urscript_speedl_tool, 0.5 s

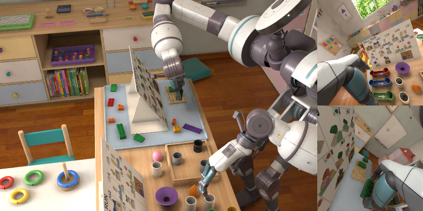R 88 1110 1478, 19 98 -3, 15 0 99, 36, tips 21 20 153, 21 98 154, 9 55 80. L 190 982 807, 0 100 0, 86 0 52, 119, tips 22 14 152, 30 -130 154, 6 -130 154. Camera 1255, -1 63 78, 100 2 0

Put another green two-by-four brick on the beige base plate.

speedl(in_tool([0.013, 0.100, 0.019, 0.13, -0.01, 0.68]), a=5) # right
rq_move(210) # right
set_thumb([0.000, 0.000, 0.000]) # right
set_index([0.000, 0.000, 0.000]) # right
set_middle([0.000, 0.000, 0.000]) # right
speedl(in_tool([0.000, 0.000, 0.000, 0.00, 0.00, 0.00]), a=5) # left
rq_move(0) # left
set_thumb([0.000, 0.000, 0.000]) # left
set_index([0.000, 0.000, 0.000]) # left
set_middle([0.000, 0.000, 0.000]) # left
